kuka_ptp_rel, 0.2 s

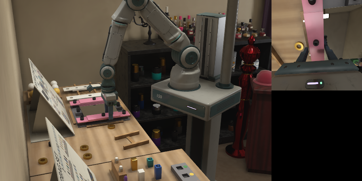R joints 26 37 -5 127 12 16 -15, 397 -194 38, 0 0 -100, -45 -89 0, 60. Torso joints 558. Base. Camera 1373 959 760, -66 -65 -37, -70 71 0

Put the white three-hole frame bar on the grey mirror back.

PTP_REL {A1 -0.44, A2 -2.49, A3 -0.80, A4 0.43, A5 -0.46, A6 2.06, A7 0.22}
